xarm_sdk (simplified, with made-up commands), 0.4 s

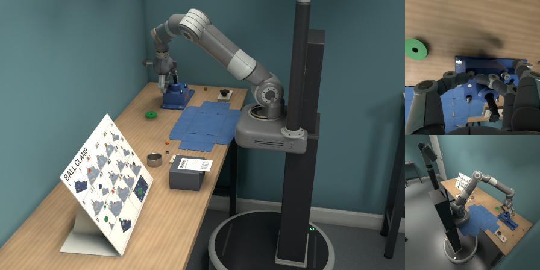R 581 -269 88, 0 -12 -99, 5 -99 12, 12, tips 0 -20 159, 30 95 176, 0 16 160, -30 95 176. Base. Camera -110 1823 953, 21 -87 -45, -97 -23 -1
arm.set_servo_cartesian([581.0, -269.0, 87.7, 173.2, 0.1, 3.1])
arm.set_gripper_position(67)
arm.move_thumb(0.0, -19.8, 158.9)
arm.move_index(30.3, 94.8, 176.1)
arm.move_middle(0.0, 15.6, 160.2)
arm.move_ring(-30.3, 95.3, 175.6)
base.move(0.0, 0.0, 0.0)

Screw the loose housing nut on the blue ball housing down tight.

arm.set_servo_cartesian([581.7, -268.6, 90.3, 173.2, 0.1, 3.2])
arm.set_gripper_position(120)
arm.move_thumb(0.0, -24.7, 158.0)
arm.move_index(30.3, 118.9, 162.7)
arm.move_middle(0.0, 21.1, 160.0)
arm.move_ring(-30.3, 121.1, 160.3)
